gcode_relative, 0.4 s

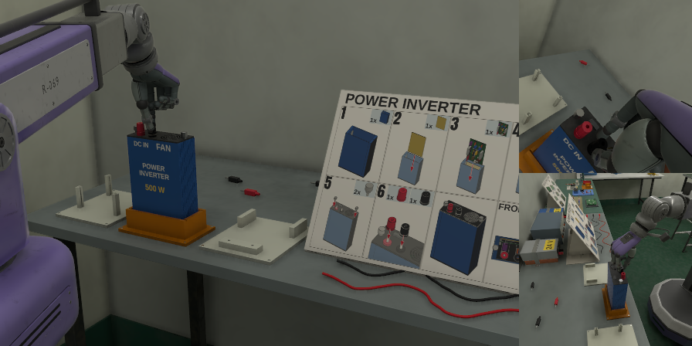R 753 4 222, 0 0 -100, 100 -10 0, 0, tips 14 37 123, 19 62 122, 7 35 80, -9 31 74, -17 31 64. Base. Camera -546 -453 535, 94 18 -29, 18 -98 -2

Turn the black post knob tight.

M100 (thumb) -1.1 -15.0 4.8
M100 (index) -2.9 15.6 3.0
